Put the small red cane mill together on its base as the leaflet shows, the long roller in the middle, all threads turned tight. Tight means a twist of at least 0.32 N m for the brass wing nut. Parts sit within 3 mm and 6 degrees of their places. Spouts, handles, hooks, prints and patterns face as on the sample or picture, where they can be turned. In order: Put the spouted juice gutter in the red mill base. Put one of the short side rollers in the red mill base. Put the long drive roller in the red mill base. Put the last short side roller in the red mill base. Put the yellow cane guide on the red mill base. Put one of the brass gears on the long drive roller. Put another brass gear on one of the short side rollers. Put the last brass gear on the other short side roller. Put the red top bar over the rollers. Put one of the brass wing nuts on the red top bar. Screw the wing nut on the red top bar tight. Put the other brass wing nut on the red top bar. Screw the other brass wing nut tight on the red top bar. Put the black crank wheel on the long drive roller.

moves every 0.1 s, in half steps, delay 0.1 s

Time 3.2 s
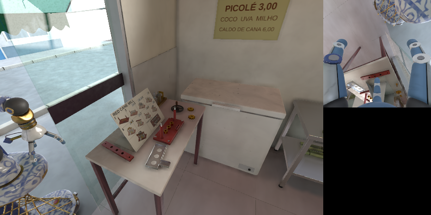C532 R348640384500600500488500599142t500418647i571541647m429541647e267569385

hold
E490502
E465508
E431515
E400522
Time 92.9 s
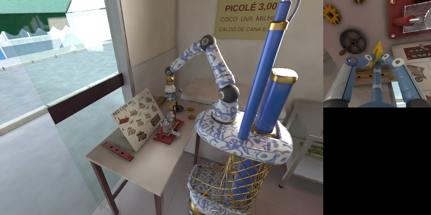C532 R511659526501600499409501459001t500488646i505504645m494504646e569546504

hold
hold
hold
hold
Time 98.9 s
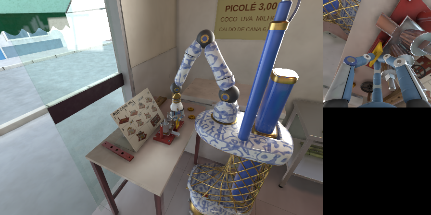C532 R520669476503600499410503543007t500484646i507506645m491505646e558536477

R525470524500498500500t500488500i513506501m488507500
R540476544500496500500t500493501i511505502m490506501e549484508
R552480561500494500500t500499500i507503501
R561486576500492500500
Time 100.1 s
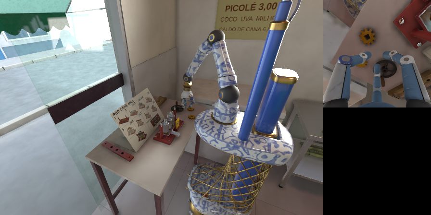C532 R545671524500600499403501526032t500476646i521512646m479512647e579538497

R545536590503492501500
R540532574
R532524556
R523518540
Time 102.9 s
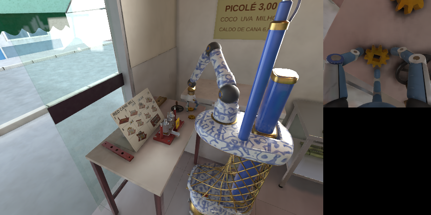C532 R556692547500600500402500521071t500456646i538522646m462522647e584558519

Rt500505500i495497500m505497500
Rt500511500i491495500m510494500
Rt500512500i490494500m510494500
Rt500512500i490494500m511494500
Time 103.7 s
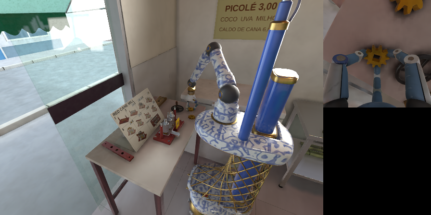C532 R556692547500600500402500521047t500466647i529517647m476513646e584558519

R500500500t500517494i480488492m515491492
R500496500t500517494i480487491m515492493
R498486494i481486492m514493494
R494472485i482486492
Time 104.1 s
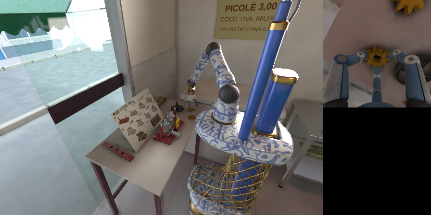C532 R556692547500600500402500521040t500470646i526517645m480511644e584558519

R487458469
R476444449
R470436434
R468432429
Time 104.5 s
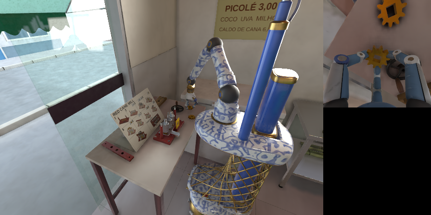C532 R552682539500600501402500521040t500470646i526517645m480512644e583551512

R467430427
R464426426e506448432
R463426429i482485492
R462424431498502501500
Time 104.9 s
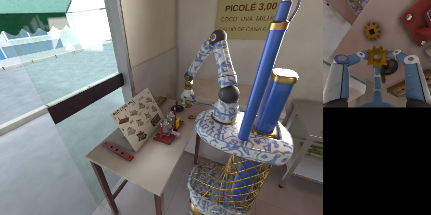C532 R545667523500600501402500521040t500470646i526517646m480512644e582538497

R455426434498504501500
R446428438497506499500
R437440440497508499500
R429454439498510501500
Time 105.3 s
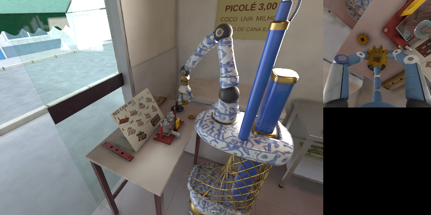C532 R535652510500600501403500524040t500470646i526517646m480512644e582530481

R423468435498510501500
R420482430498510501500
R426492427498510501500
R431496425498510501500
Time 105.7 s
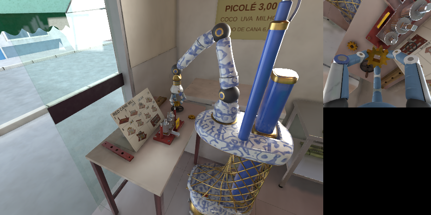C532 R519646495501600501405501532040t500470646i526517646m480512644e577529475

R441498432498508501500i482484491m512493495
R452502444
R466504460501502502500
R477506471501502502500
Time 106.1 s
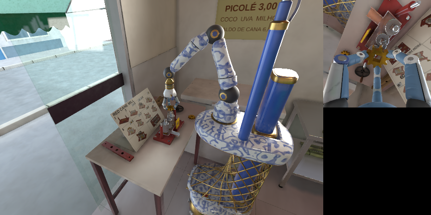C532 R507647481501600500407501536040t500470646i527516646m480512644e569530475

R485508480
R491508489498500501500
R495504493
hold
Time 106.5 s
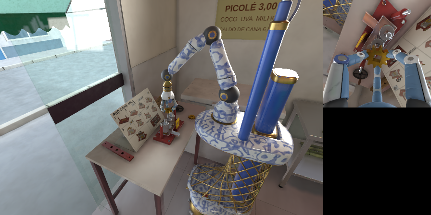C532 R504648477501600500407501537040t500470646i527516646m480512644e565532475

R500500500
hold
R500498500
hold
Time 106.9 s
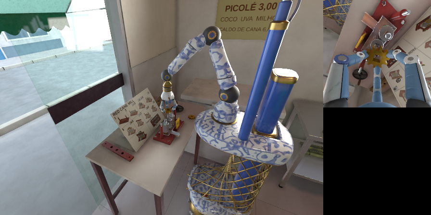C532 R504649477500600500407500537040t500470646i527516646m480512644e565532475

R500498500
hold
hold
R501510502498498501500e497506514
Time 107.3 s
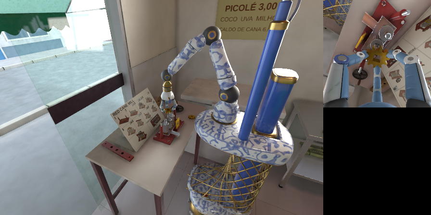C532 R504649477500600500407500537040t500470646i527516646m480512644e565532475

R503522501496496502500
R503536501
R500544500
R500540500
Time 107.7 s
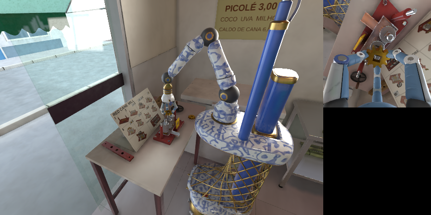C532 R504655477500600498406501535040t500470646i527516646m480512644e563534479

R500532500
R500520500
R500512500
hold
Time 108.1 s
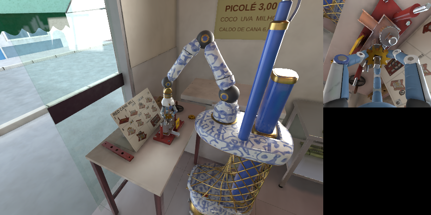C532 R504661477500600498406501535040t500470646i527516646m480512644e558537481

hold
R500498500
hold
Rt500516494i481484490m511493495
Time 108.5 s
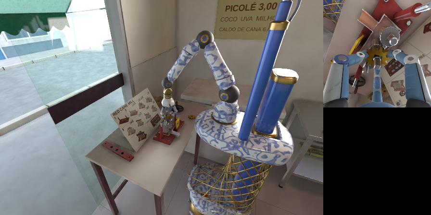C532 R504662477500600498406500535040t500470646i527516646m480512644e558537481

hold
hold
R500502500
R502506499498500501500
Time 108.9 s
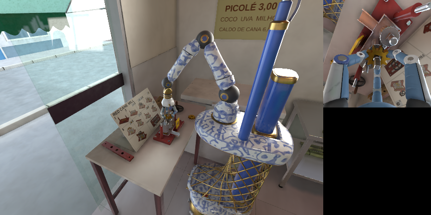C532 R504662477500600498406500535040t500470646i526516646m480512644e558537481

R502508499
R500506500
R500508500
R500512500
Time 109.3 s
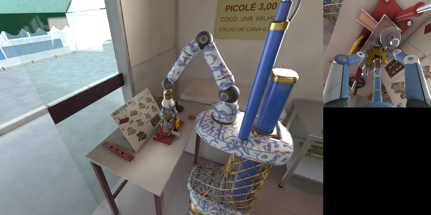C532 R504663477499600497406500535040t500470646i526516646m480512644e557538482

R500512500
R500510500
hold
hold
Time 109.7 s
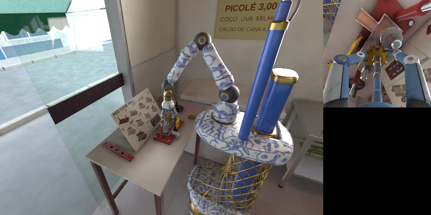C532 R504666477500600497406500535040t500470646i526516646m480512644e555539483

hold
Ri482483490m510494496
hold
hold
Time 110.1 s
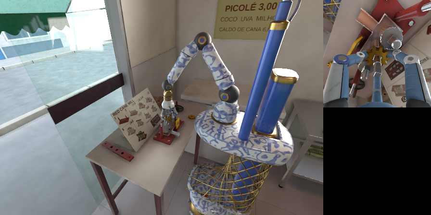C532 R504666477500600497406500535040t500470646i526516646m480512644e555539483

Rt500508497i490491496m505497498
Rt500501500i499500500m501500500
R500498500t500499500i501501500m499500500
R500496500t500499500m499501500
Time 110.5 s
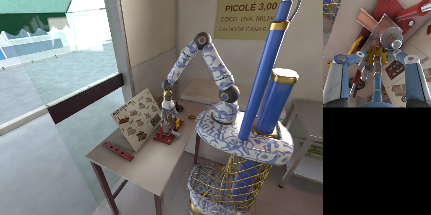C532 R504666477500600497406500535043t500468646i528517646m480512645e555539483

R500486500t500499500i501500500m498501500
R501468502t500498500i502500500m498501500
R503442503500496500500m498501500
R507420506500492500500m497501500
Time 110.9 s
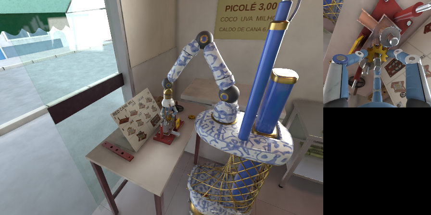C532 R504661478499600498406500535047t500466646i529518646m478513645e557538482

R516416517500488500500m494503501
R525424528500484500500m494504501
R536444539499482498500t500499500m495503501
R546470546501482497500m497502501
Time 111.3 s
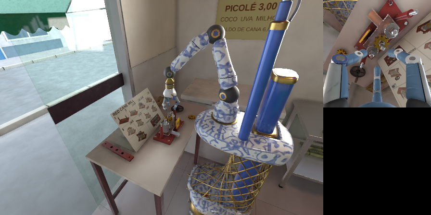C532 R508644482499600498403499525052t500465646i530518646m472516645e570530476

R559496553502480499500m498501501
R571514559500476500500e536494504
R580528560500472500500e531498513
R584542555502470499500e527502517
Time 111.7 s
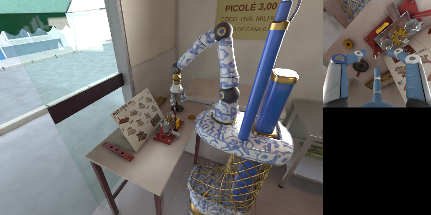C532 R521644494499600498400499509054t500464646i530518646m470517646e579528474

R584550549504470498500
R584554545502470499500
R579562543502470499500
R574570540502472499500
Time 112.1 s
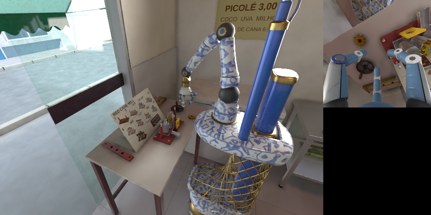C532 R540656504499600499401499486054t500464646i530518646m470517646e584529479

R563576541503474497500
R554578540503478497500
R539570531502484499500
R527558523502488499500
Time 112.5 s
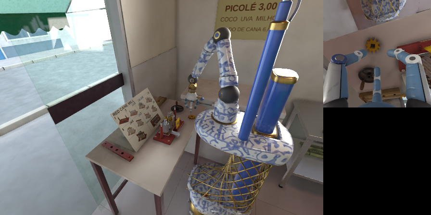C532 R552672513500600499405500469054t500464646i530518646m470517647e585535493

R517544515502492499500
R508532509
R504522505
R502514504502500499500
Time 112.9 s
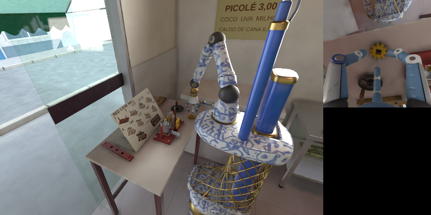C532 R556681515500600499407499464054t500464646i530518646m470517647e582541502

R501508502
hold
hold
R500498500
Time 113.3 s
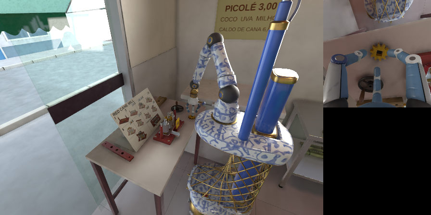C532 R556682516500600500407500464054t500464646i530518646m470517647e579543503

hold
hold
hold
R499508498t500494500i506503500m494503500
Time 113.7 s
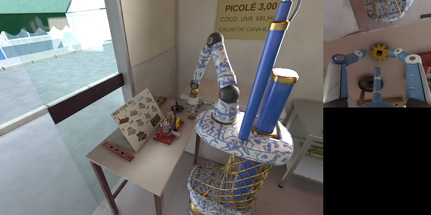C532 R556682516500600500407500464054t500464646i530518646m470517647e579543503

R498518496t500492500i508504500m492505500
R497528497m493504500
R497532499
R500530500
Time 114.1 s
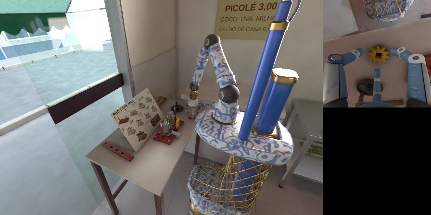C532 R555687515500600500407500464070t500457646i537521646m463521647e575545504

R500524500
R500518500
R499514498
R500506500
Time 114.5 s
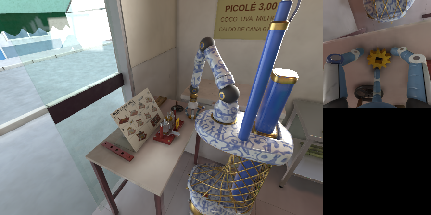C532 R555692515500600500407500464071t500457646i538522646m462522646e569549506

hold
hold
hold
hold
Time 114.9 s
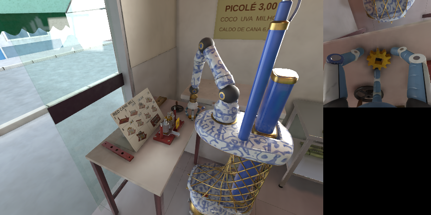C532 R555692515500600500407500464071t500457646i538522646m462522646e568549506

Rt500505500i495498500m505497500
Rt500511500i490495500m509495500
Rt500511500i490494500m510494500
Rt500511500i490494500m510494500
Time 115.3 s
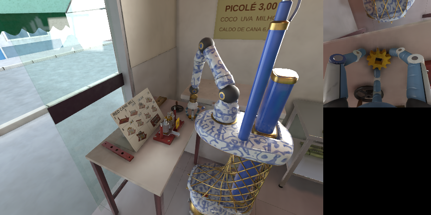C532 R555692515500600500407500464059t500464646i533519646m467519647e568549506

Rt500511500i501500500
Rt500501500i495498499m505498499
Rt500504498i488494496m512494496
Rt500508495i479489492m519489492
